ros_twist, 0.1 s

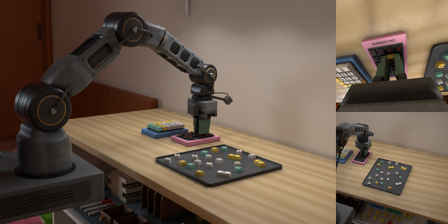R 612 38 41, 1 0 -100, 2 -100 0, 16. Base. Camera -307 -1103 407, 55 81 -21, 83 -56 2

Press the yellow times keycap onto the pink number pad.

twist: {linear: {x: 0.001, y: -0.001, z: 0.005}, angular: {x: 0.00, y: 0.00, z: 0.00}}
gripper: {position: 0.009}
cmd_vel: {linear: {x: 0.000, y: 0.000}, angular: {z: 0.00}}
